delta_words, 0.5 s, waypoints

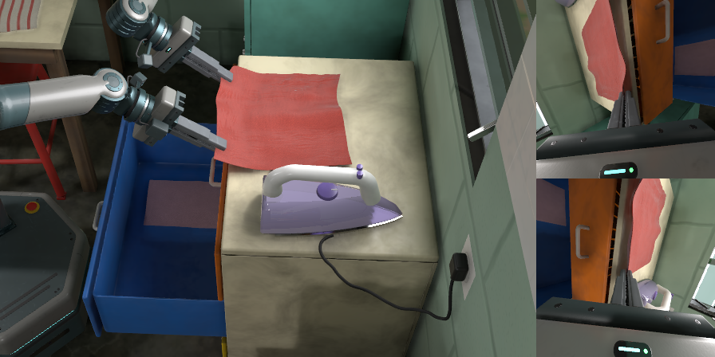R -89 1148 1021, 83 56 -3, 56 -83 -1, 2. L -82 1148 1224, 76 64 -3, -64 76 2, 2. Camera 2200, 1 78 63, 100 -1 0

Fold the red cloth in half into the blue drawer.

R left 40 up 84 near 35 tipaway 1 tipleft 15 close 2 L left 39 up 83 near 29 tipleft 12 close 1
